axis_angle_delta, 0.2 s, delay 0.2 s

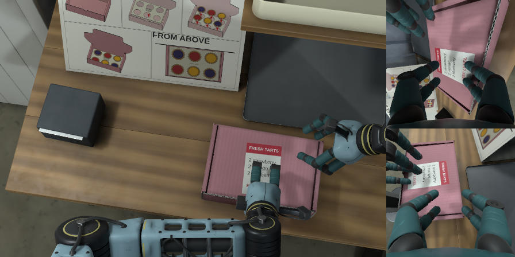R 568 -89 112, 2 64 -77, 100 -3 0, 41, tips 18 -29 131, 19 28 131, -19 30 131, -19 -29 131. L 476 -3 102, 67 5 -74, -74 -5 -67, 45, tips 19 33 131, 19 -28 131, -19 -28 131, -19 33 131. Base. Camera 168 51 1255, 32 9 -94, 23 -97 -2

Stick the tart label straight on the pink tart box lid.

right position: -4.0 -4.4 5.9; rotation: -0.45 0.06 -0.89 7.6; gripper: 4.4; thumb: 0.0 -0.1 0.0; index: 0.0 0.2 0.1; middle: 0.0 0.1 0.0; ring: 0.0 -0.2 0.0
left position: -1.0 -0.1 5.5; rotation: 0.15 -0.98 0.11 3.5; gripper: 4.9; thumb: 0.0 0.0 0.0; index: 0.0 -0.2 0.0; middle: 0.0 -0.2 0.0; ring: 0.0 0.0 -0.1
base: 0.0 0.0 0.0
